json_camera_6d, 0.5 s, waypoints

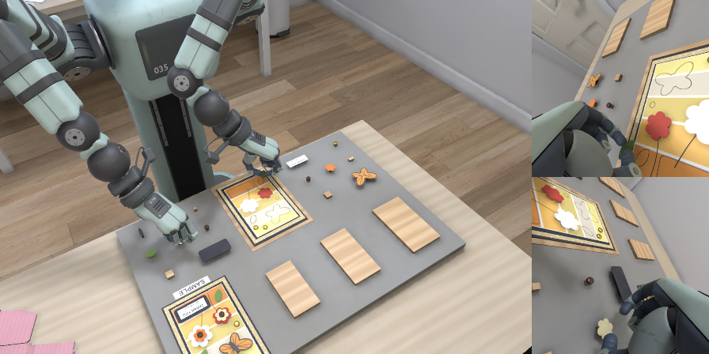R -172 118 828, 5 68 73, 87 33 -37, 16, tips 14 20 91, 14 59 91, 5 36 62, -8 34 55. L -2 -4 934, 4 68 73, -100 0 5, 2, tips 15 -27 90, 16 -47 92, 5 -36 58, -8 -35 51. Base. Camera 1516, -5 -68 -73
{"right": {"position": [-0.172, 0.118, 0.828], "rotation": [0.490, -0.651, 0.579, 0.870, 0.328, -0.368], "gripper": 0.016, "thumb": [0.014, 0.020, 0.091], "index": [0.014, 0.059, 0.091], "middle": [0.005, 0.036, 0.062], "ring": [-0.008, 0.034, 0.055]}, "left": {"position": [-0.002, -0.004, 0.934], "rotation": [-0.033, 0.732, -0.681, -0.999, 0.005, 0.053], "gripper": 0.002, "thumb": [0.015, -0.027, 0.090], "index": [0.016, -0.047, 0.092], "middle": [0.005, -0.036, 0.058], "ring": [-0.008, -0.035, 0.051]}, "base": [0.000, 0.000, 0.000]}

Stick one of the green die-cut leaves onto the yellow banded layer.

{"right": {"position": [-0.172, 0.118, 0.827], "rotation": [0.492, -0.651, 0.578, 0.869, 0.329, -0.368], "gripper": 0.016, "thumb": [0.013, 0.019, 0.091], "index": [0.014, 0.059, 0.091], "middle": [0.005, 0.036, 0.062], "ring": [-0.008, 0.034, 0.055]}, "left": {"position": [-0.009, -0.002, 0.933], "rotation": [0.002, 0.732, -0.682, -0.999, 0.031, 0.029], "gripper": 0.000, "thumb": [0.015, -0.029, 0.089], "index": [0.016, -0.044, 0.090], "middle": [0.005, -0.036, 0.058], "ring": [-0.008, -0.035, 0.051]}, "base": [0.000, 0.000, 0.000]}
